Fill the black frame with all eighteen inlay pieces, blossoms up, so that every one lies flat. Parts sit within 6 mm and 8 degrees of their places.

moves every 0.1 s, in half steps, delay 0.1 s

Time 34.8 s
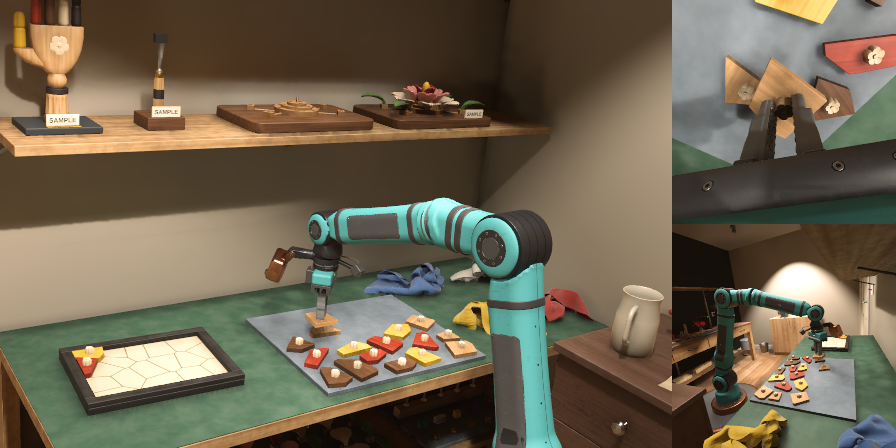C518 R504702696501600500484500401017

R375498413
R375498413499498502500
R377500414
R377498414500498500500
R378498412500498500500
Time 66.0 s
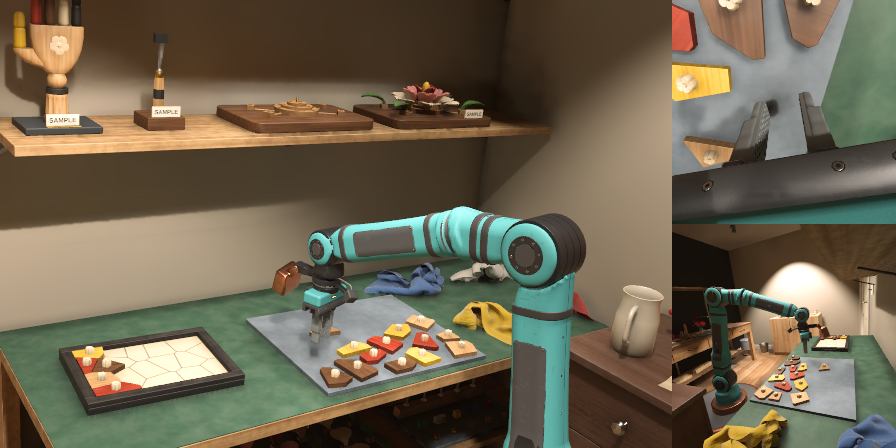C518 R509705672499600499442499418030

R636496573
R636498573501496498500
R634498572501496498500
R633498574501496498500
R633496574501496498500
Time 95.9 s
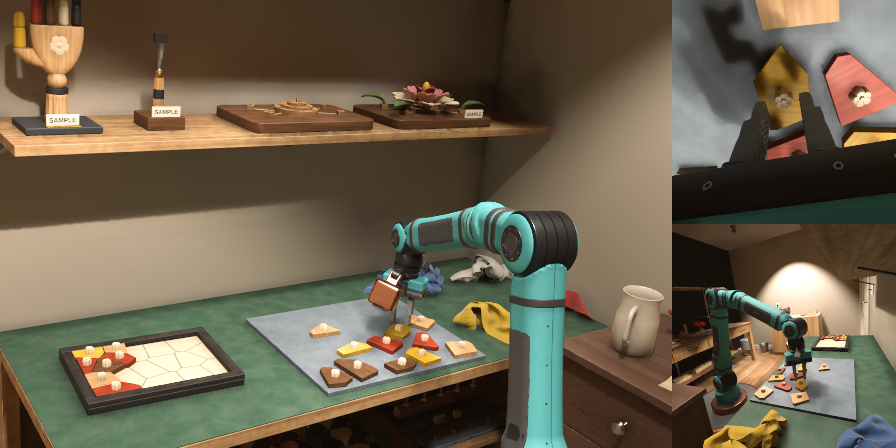C518 R559711719500600500591500458030

R499508497
R499518497
R499524497
R499522497
R501516498
R501512498
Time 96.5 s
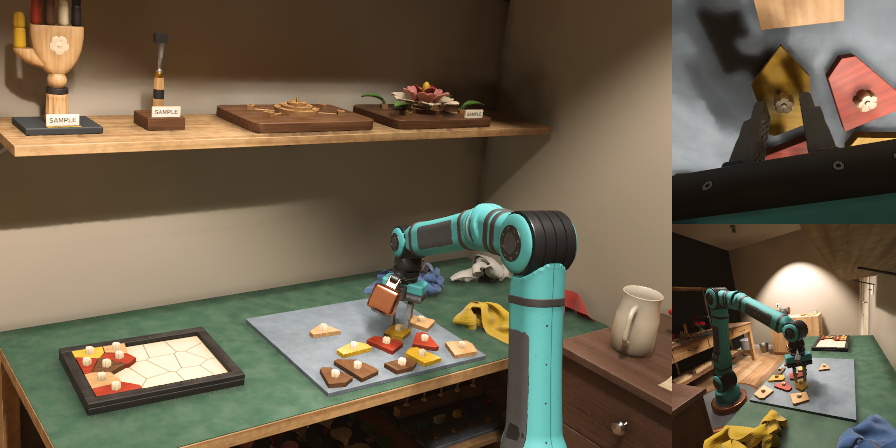C518 R559714719500600500591500458030

hold
hold
hold
R499498497500500500470
hold
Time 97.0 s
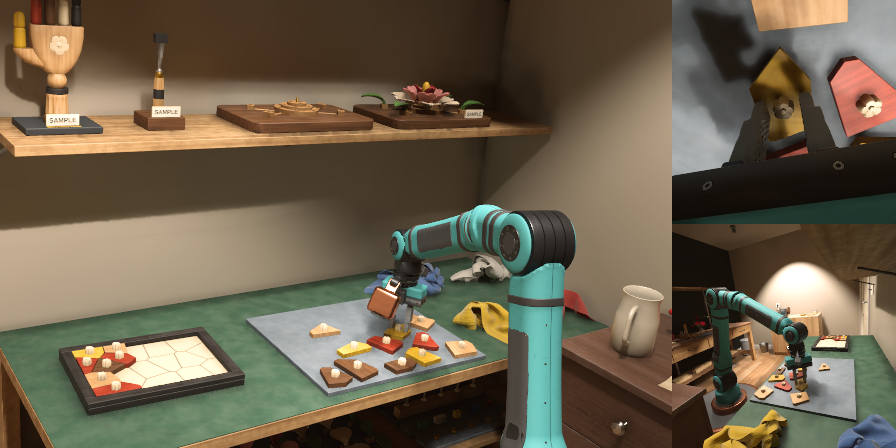C518 R559716719500600500591500458030

hold
hold
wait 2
R501486498
R499472497
R490454494500504500500
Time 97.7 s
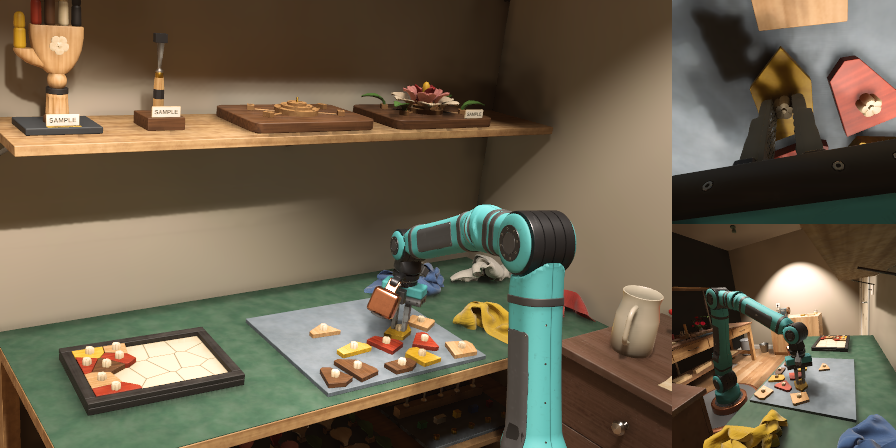C518 R559715719500600500591500458017

R476444485500508500500
R455442471500516500500
R433446457500522500500
R408456443502532501500
R388468433500538500500
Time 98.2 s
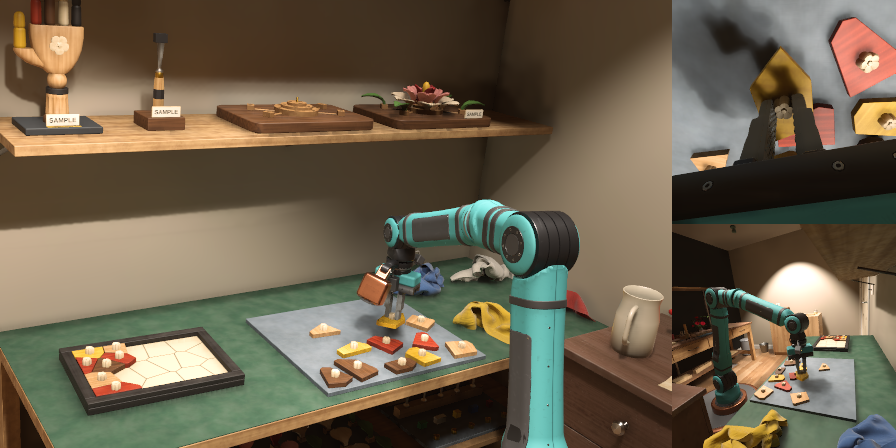C518 R551705714501600500587499450017

R377478426500542500500
R373486423499542502500
R373490421501544503500
R373494421501544503500
R371496420499544502500
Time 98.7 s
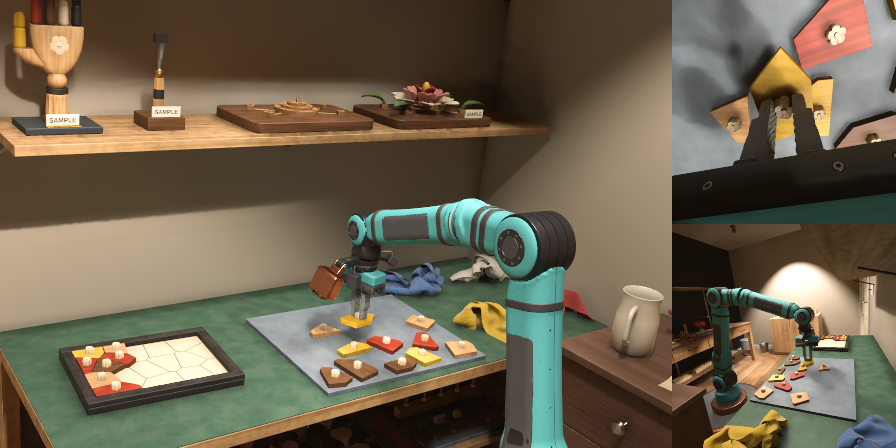C518 R528702701501600500569500428017

R371498420499544502500
R372498422499544502500
R372498422500544500500
R372498422500544500500
R370498421499544502500
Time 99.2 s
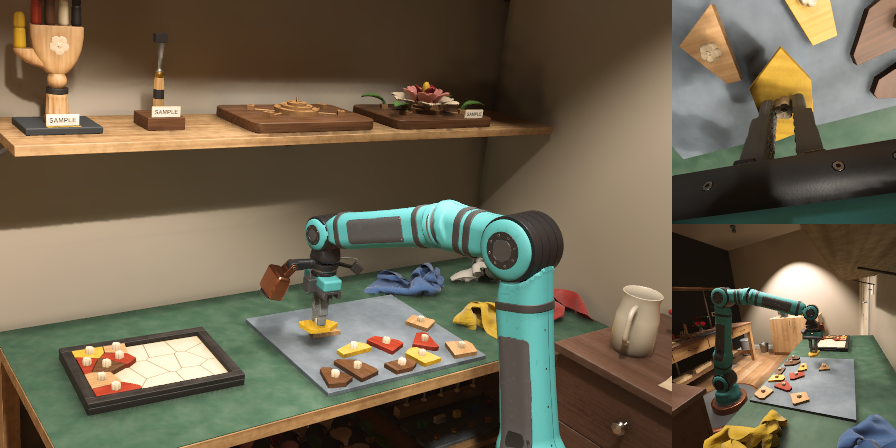C518 R502702686501600500545499410017

R371498420501544503500
R372498422501544503500
R372498422501544503500
R372500422499544502500
R372498422499544502500
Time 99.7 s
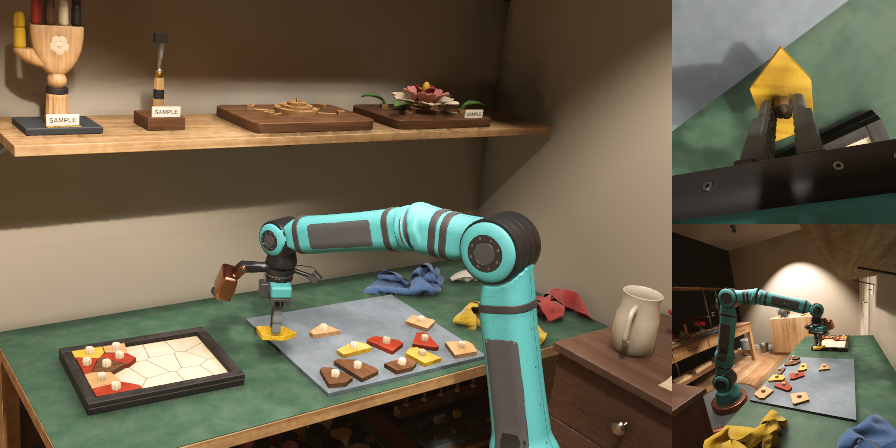C518 R477702671500600500516500401017

R373498421499546502500
R373496423500546500500
R373496423500544500500
R373498423500544500500
R374498422499544502500
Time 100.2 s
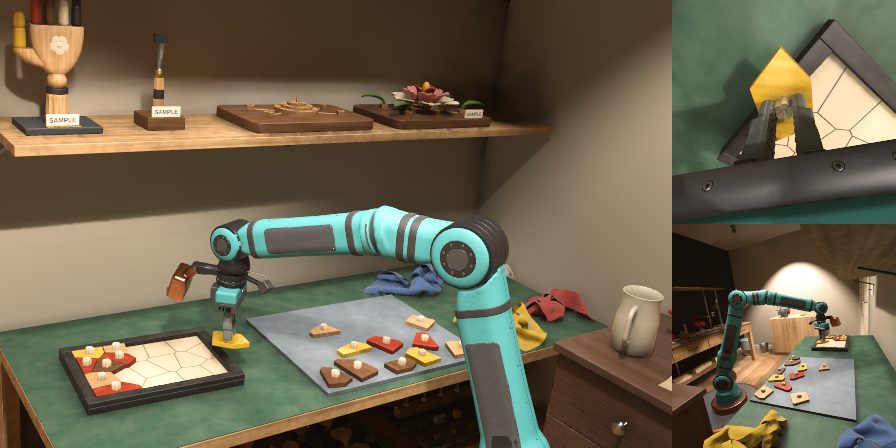C518 R451702656501600500485500401017

R374498422501544503500
R374498422501544503500
R373498423501544503500
R375500425499544502500
R384506428500540500500
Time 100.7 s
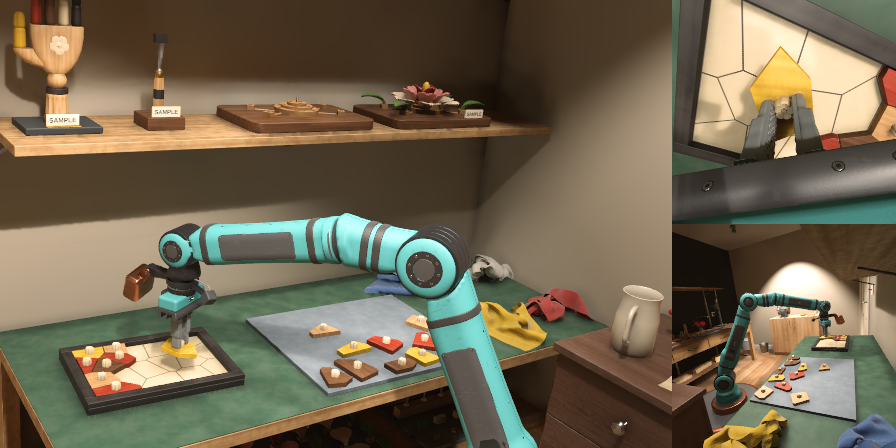C518 R426702641500600500456500410017

R396510436500536500500
R415514448500532500500
R434518458499526502500
R455522471499518502500
R471524479
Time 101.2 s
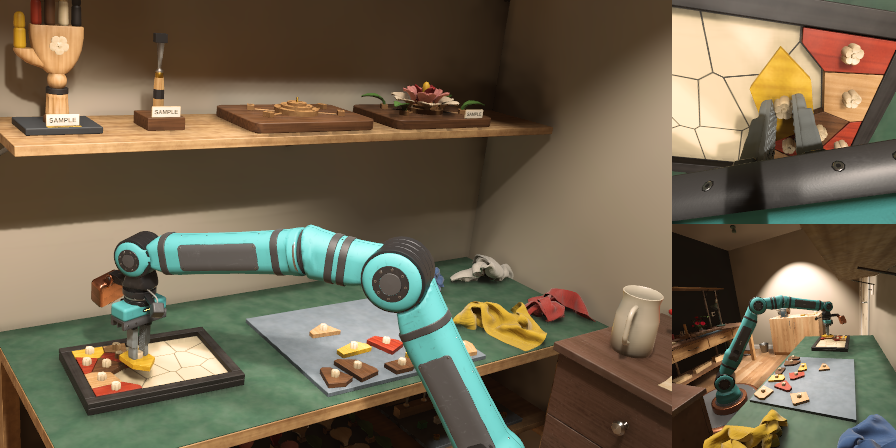C518 R407705630500600500437500423017

R486524489
R495520497
R500512500
hold
hold
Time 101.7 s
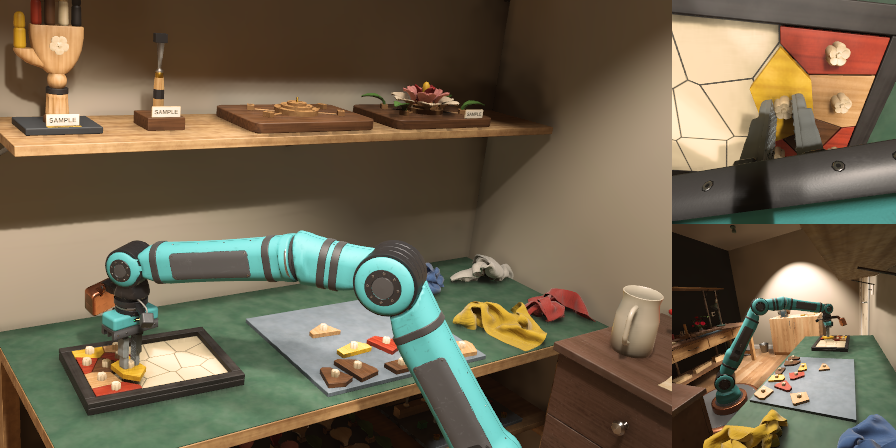C518 R404710628500600500435500424017

hold
hold
hold
R503496499
R504496500
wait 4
R503498499
R503502499
R503508499
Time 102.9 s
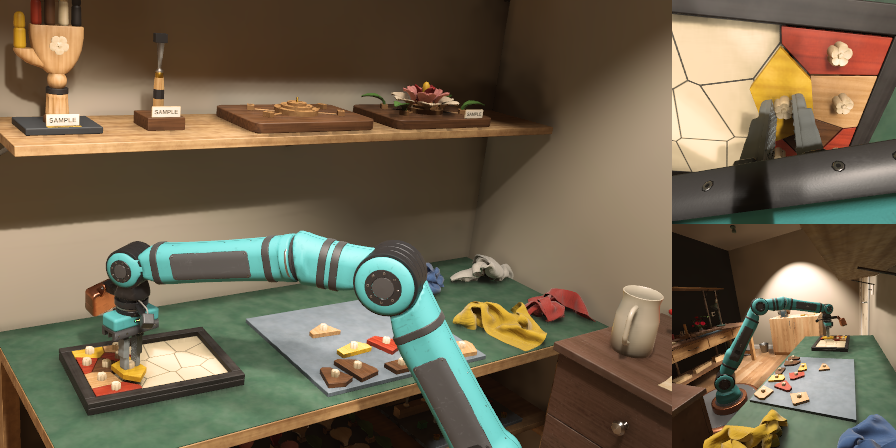C518 R405710629500600500435500424017

R503512499
R503514499
R503514499
R503512499
R503508499
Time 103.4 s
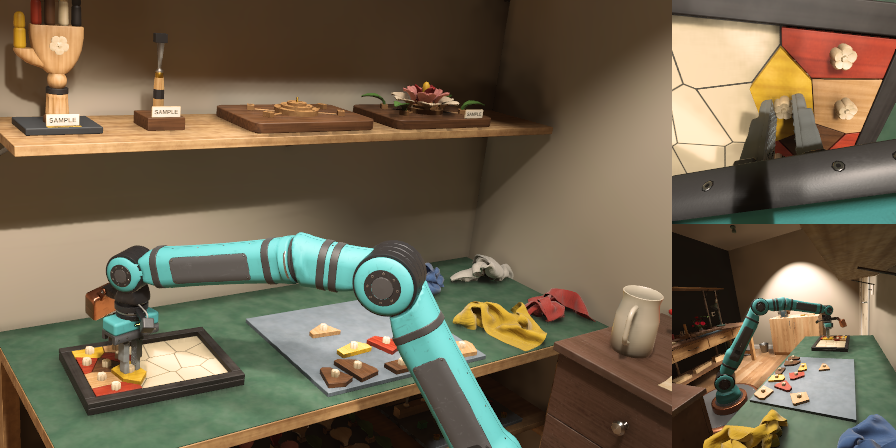C518 R405713628500600500435500424017

hold
hold
hold
hold
R502498501500500500513
hold
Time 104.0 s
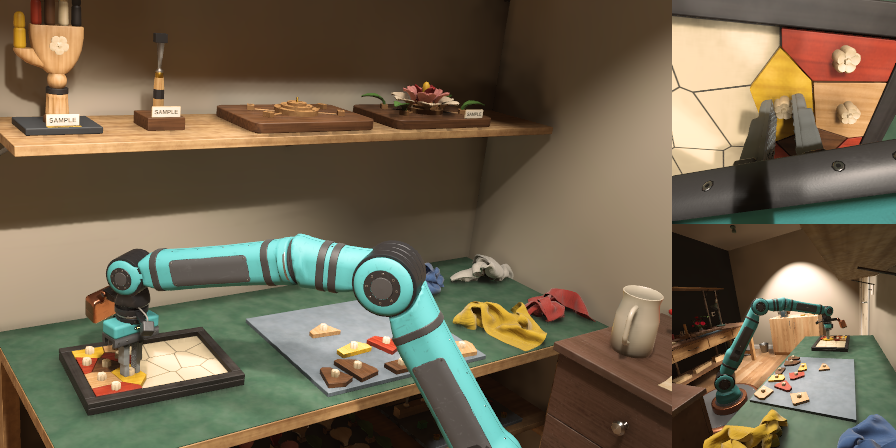C518 R405714628500600500435500424017

hold
R503496499
R503488499
R503476499
R509466501
R518460505500498500500
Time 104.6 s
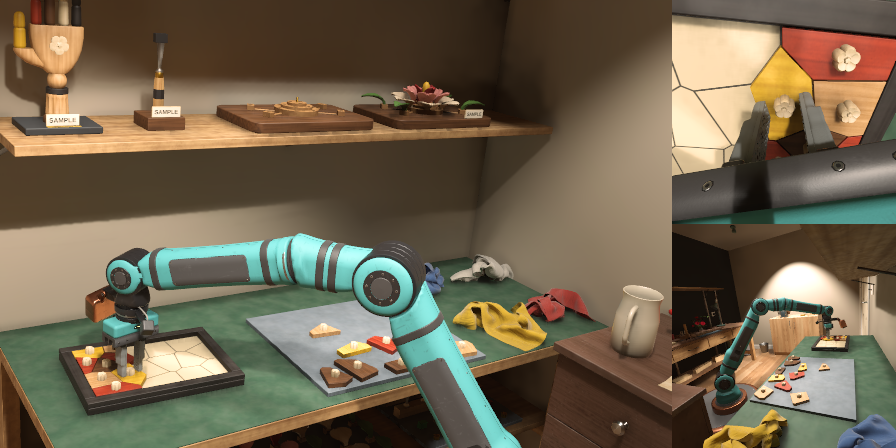C518 R405713629500600500435500424030

R541460510500496500500
R565464518500494500500
R595470525500492500500
R619476533500490500500
R635482537500488500500
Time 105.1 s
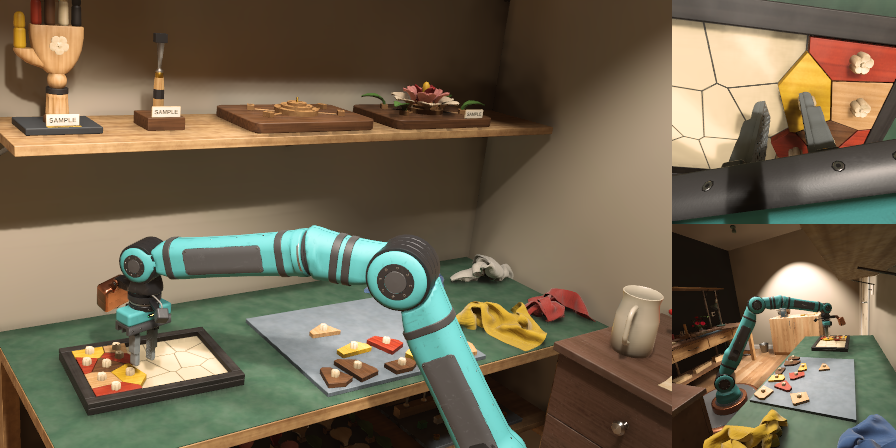C518 R413707631500600500437500423030

R645486541500486500500
R648492540500486500500
R649494541500486500500
R649496541500486500500
R649496541501486498500
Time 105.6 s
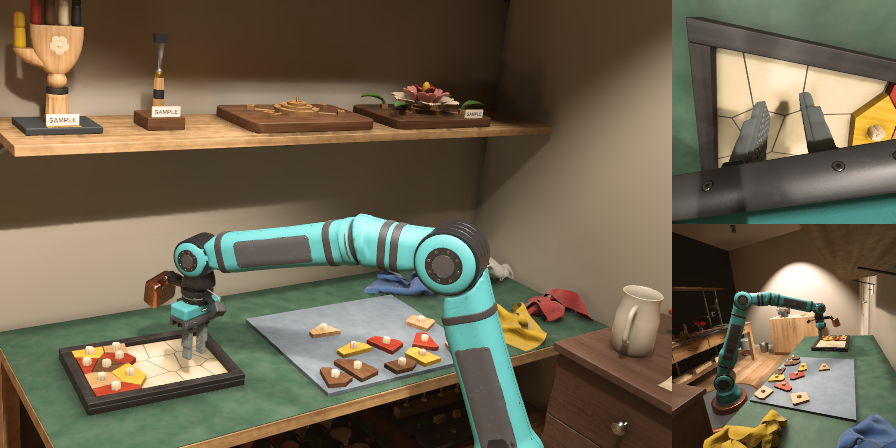C518 R440705639500600499444499417030

R649496541501486498500
R649496541501486498500
R649496541500488500500
R649498541500488500500
R649498541500486500500
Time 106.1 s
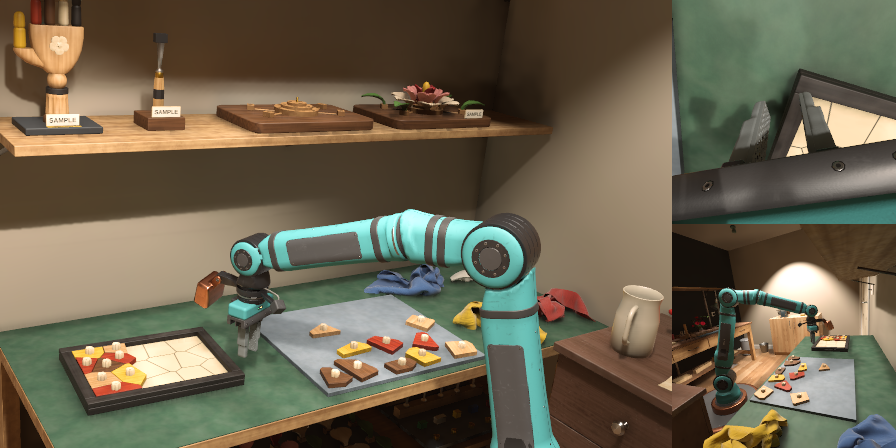C518 R469705647500600500452500412030

R649498541501486498500
R649496541501486498500
R649496541501486498500
R649498541500486500500
R648498540500486500500
